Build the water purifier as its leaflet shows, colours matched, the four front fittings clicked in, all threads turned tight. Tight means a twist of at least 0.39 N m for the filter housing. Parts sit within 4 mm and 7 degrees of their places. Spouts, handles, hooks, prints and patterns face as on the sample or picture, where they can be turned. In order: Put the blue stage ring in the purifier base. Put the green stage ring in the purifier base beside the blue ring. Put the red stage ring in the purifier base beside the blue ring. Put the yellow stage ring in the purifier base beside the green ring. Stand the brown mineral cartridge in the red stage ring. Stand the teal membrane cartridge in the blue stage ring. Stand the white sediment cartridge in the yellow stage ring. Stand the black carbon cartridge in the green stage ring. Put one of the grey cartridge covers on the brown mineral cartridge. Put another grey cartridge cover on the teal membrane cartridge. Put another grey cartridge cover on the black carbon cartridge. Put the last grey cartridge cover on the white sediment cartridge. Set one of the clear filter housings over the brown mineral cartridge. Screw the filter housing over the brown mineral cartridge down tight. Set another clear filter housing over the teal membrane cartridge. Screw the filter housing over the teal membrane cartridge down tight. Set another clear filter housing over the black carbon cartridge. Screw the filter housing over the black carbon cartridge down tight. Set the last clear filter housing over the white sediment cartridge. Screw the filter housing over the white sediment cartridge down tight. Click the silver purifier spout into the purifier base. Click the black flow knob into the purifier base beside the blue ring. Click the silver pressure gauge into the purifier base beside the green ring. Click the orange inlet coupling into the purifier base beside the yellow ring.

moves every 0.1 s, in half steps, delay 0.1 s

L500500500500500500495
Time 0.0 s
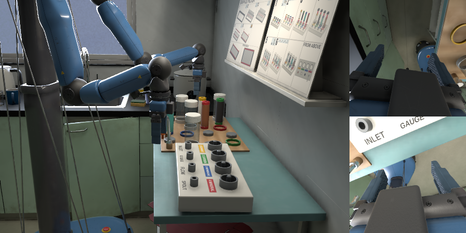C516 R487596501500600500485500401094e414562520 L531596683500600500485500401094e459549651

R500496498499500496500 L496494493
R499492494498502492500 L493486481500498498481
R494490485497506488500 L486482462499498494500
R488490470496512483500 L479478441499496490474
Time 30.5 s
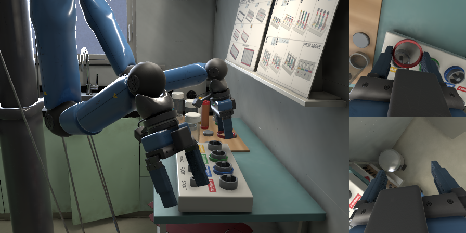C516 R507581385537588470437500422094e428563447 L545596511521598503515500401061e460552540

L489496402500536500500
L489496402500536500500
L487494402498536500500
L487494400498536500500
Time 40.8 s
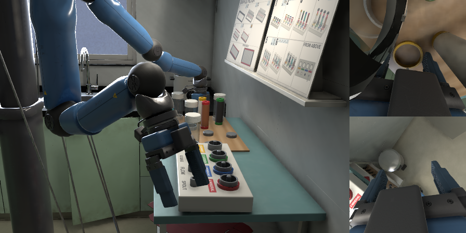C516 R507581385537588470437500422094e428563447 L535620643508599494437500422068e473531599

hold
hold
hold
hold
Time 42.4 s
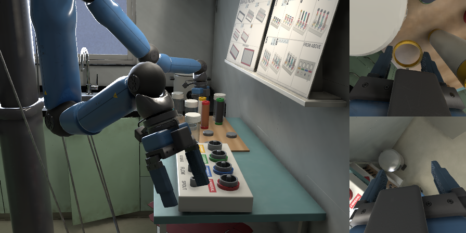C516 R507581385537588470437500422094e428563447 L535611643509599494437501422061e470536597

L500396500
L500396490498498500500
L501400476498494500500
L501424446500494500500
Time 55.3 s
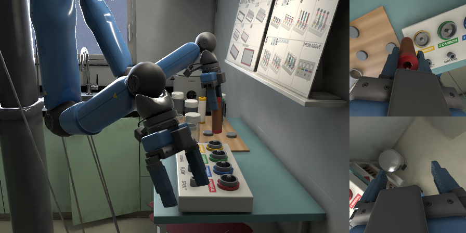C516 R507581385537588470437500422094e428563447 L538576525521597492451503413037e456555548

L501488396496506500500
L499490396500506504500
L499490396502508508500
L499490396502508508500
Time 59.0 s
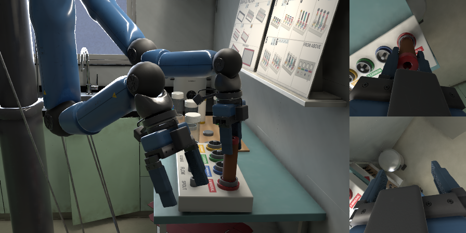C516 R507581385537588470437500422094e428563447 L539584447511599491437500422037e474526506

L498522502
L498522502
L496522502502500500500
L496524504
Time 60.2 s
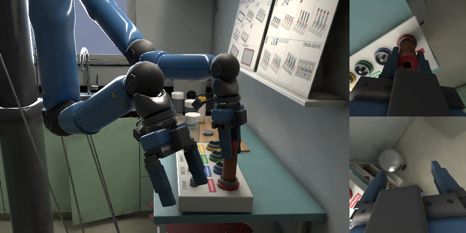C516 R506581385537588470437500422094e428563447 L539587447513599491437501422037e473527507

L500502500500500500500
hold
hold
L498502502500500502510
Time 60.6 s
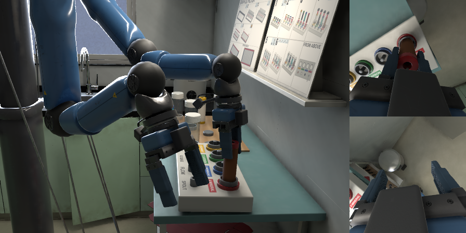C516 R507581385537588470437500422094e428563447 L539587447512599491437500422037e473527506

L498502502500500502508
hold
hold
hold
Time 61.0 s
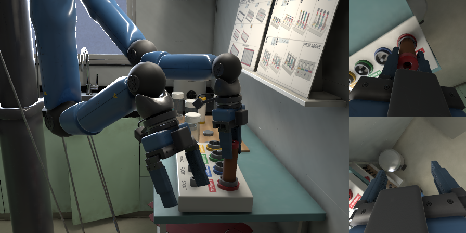C516 R507581385537588470437500422094e428563447 L539587447511599491437500422037e473527507

hold
hold
hold
L498482500
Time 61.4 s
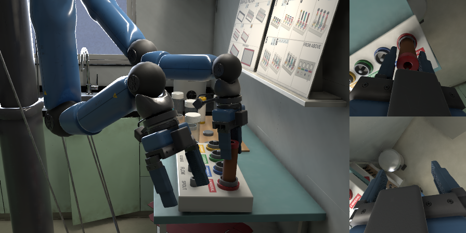C516 R507581385537588470437500422094e428563447 L539587447511599491437500422045e473527507

L498464500
L500448500498500498500
L498438504498498496500
L491436526498494498500
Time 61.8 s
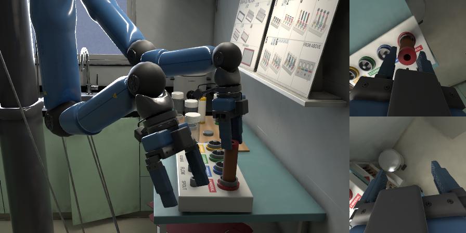C516 R507581385537588470437500422094e428563447 L539578447512599490437500422045e473527507

L483444552498490498500
L476472579500488498500
L471500597500486498500
L469512603498484498500
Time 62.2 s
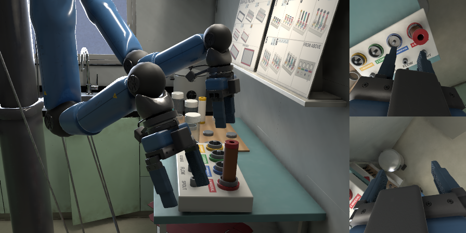C516 R507581385537588470437500422094e428563447 L534569460515598490443500418045e469536513

L469512603496484496500
L469512601496486492500
L469512601496486490500
L471510601494484490500
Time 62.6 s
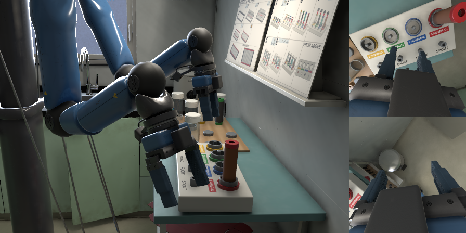C516 R507581385537588470437500422094e428563447 L527572483521597488453499412045e458550528

L471510601496484492500
L469512601498486494500
L469512603498486494500
L469512603500484494500
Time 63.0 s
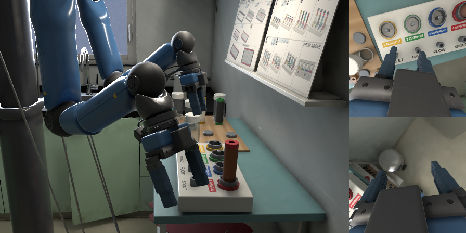C516 R507581385537588470437500422094e428563447 L520574505528595487463498407045e445558542

L469512601502484496500
L469512601502486500500
L469512603502486502500
L467510603504484502500
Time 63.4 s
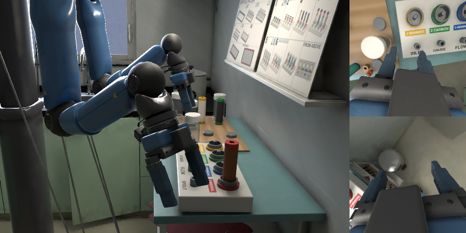C516 R507581385537588470437500422094e428563447 L513576528531595491474499403045e431562552

L467510601504484502500
L467512601502486504500
L467512603502486504500
L469512603502484502500
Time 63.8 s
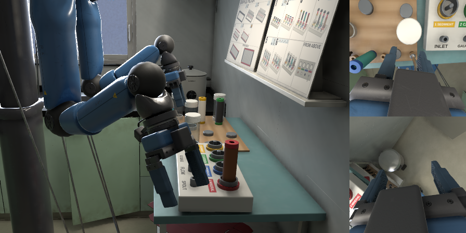C516 R507581385537588470437500422094e428563447 L506578550530595495485500401045e421563556

L469512601502484502500
L469510599502486504500
L468510593502486504500
L474510577502488504500
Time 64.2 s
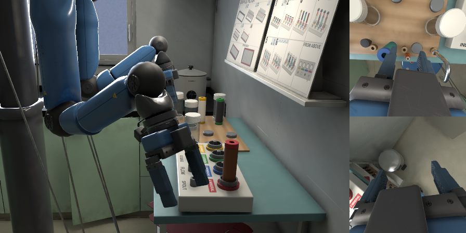C516 R507581385537588470437500422094e428563447 L499580572528596499496500400045e415563554

L482510559502492502500
L491514534500496502500
L496518514
L500512504500498502500
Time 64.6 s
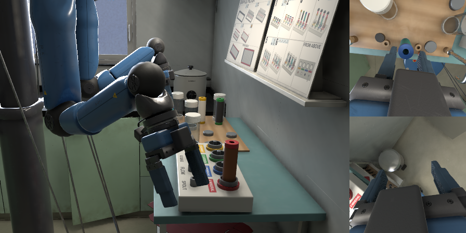C516 R507581385537588470437500422094e428563447 L495583583527596500501500400045e414563553

hold
hold
hold
L500510500
L500522500
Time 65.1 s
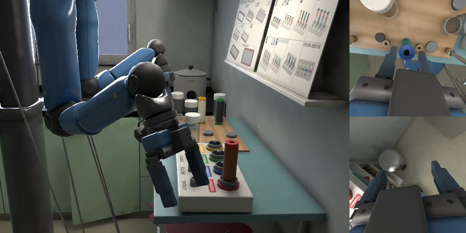C516 R507581385537588470437500422094e428563447 L495585583526597501502500400045e414563553

L500528500
L500532500
L500534500
L502532500
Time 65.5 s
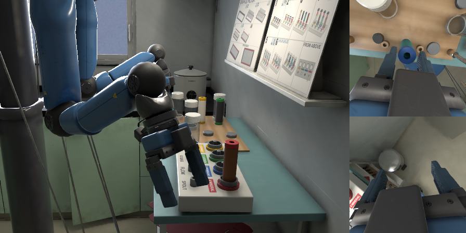C516 R507581385537588470437500422094e428563447 L495590583526597501502500400045e412563552

L502528500
L500524500
L498514500
hold
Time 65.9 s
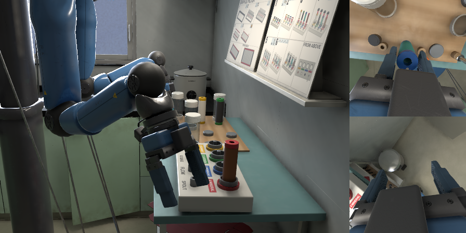C516 R507581385537588470437500422094e428563447 L495597583526597501502500400045e410563551

hold
L500498500500500500482
hold
hold
L500500500
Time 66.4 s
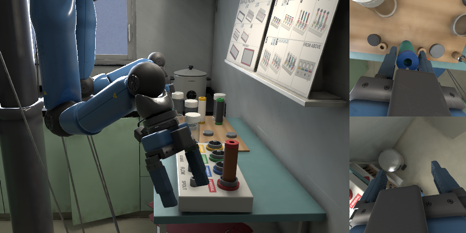C516 R507581385537588470437500422094e428563447 L495598583526597501502500400041e410562551

hold
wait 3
L502502500
hold
hold
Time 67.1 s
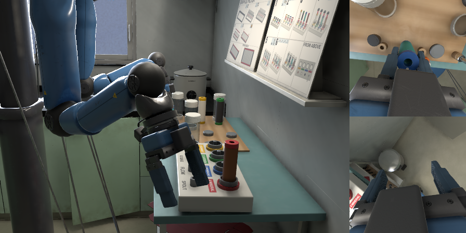C516 R507581385537588470437500422094e428563447 L495598583526597501502500400039e410562551

L500486500
L500466502
L502442502502500494500
L504422500506500488500
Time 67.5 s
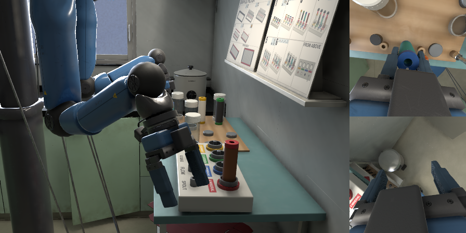C516 R507581385537588470437500422094e428563447 L496592583527596501502500400039e411563552

L504406500510502482500
L508396498509504478500
L526400481507508478500
L545414463507512478500
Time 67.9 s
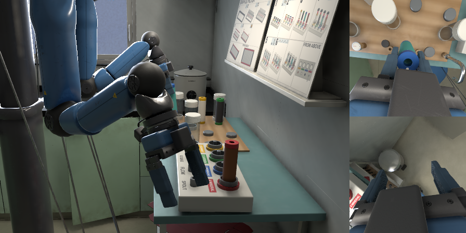C516 R507581385537588470437500422094e428563447 L497571583541591506501506400039e412563552

L559438442504514482500
L566460426498514488500
L568476418496514492500
L566484412494514494500
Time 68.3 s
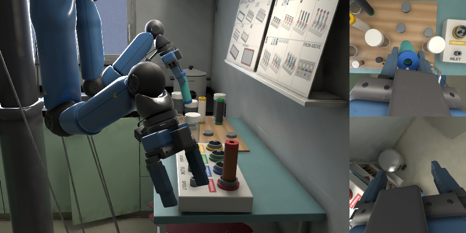C516 R507581385537588470437500422094e428563447 L510559569551586503491509401039e421563556

L560488408494514498500
L556490407494514500500
L552490405494516500500
L549490403496516502500
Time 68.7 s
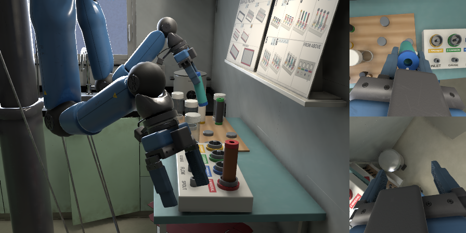C516 R507581385537588470437500422094e428563447 L524556548552585494481505402039e434562555

L543490403496514504500
L539490401496514506500
L535490399498514504500
L529490397498514502500
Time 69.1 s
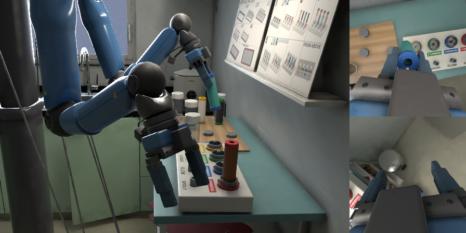C516 R507581385537588470437500422094e428563447 L533554527548587487470502405039e447559549

L523488395498514504500
L519488393498514506500
L517490394500514508500
L513490396500514508500
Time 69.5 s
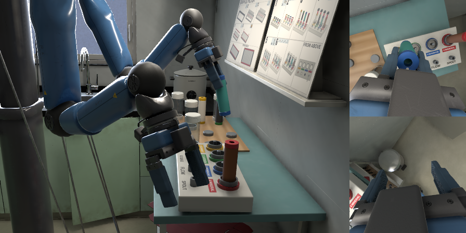C516 R507581385537588470437500422094e428563447 L538552503543588482460500408039e457554540

L507494396502514508500
L501502396504514510500
L495522402508514514500
L492544414510514518500
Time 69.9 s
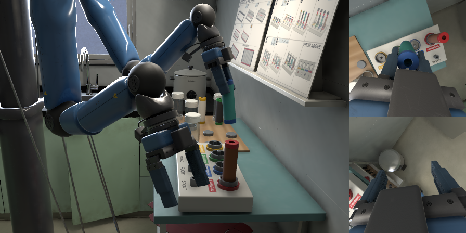C516 R507581385537588470437500422094e428563447 L540552480534592480451500413039e465546528

L495570446508510516500
L495588478506508510500
L498582498504504506500
L498562504
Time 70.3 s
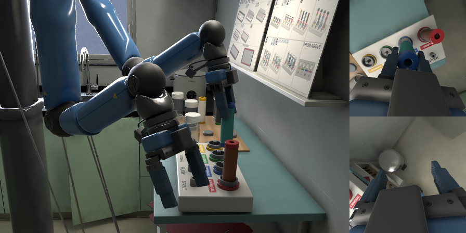C516 R507581385537588470437500422094e428563447 L538568469523596485444500417039e466543521

L498542504500500502500
L498528502502500502500
L500512500
L500502500
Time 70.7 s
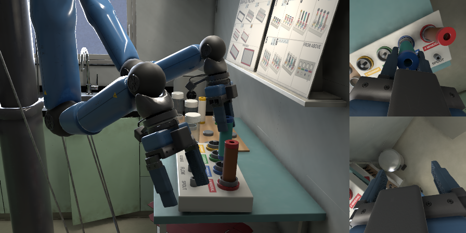C516 R507581385537588470437500422094e428563447 L538576469522597486444500417039e464544523

hold
hold
hold
hold
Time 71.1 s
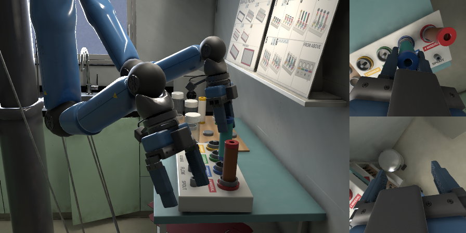C516 R507581385537588470437500422094e428563447 L538576469522597486444500417039e464544523

L498502500
L498506500
L498508502498500500500
L500510502
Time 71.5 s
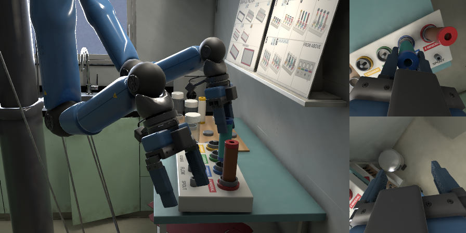C516 R507581385537588470437500422094e428563447 L538577469522597486444500417039e464545523

L500510502
L500510502
L500510500
L498510500
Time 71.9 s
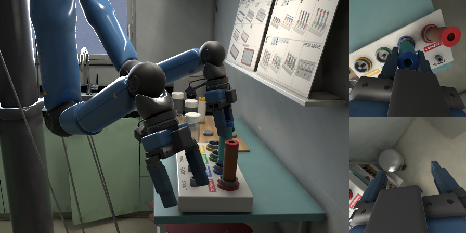C516 R507581385537588470437500422094e428563447 L538580470522596485444499417039e463545524

L498512500
L500516500
L500516502
L500518502
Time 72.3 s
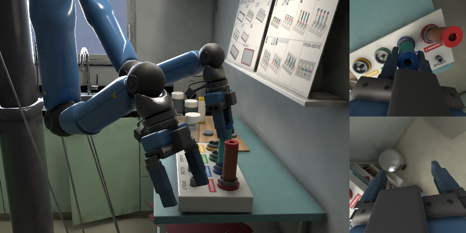C516 R507581385537588470437500422094e428563447 L538581470522596485444500417039e463546524

L500518502
L500518500
L500518500
L500518502
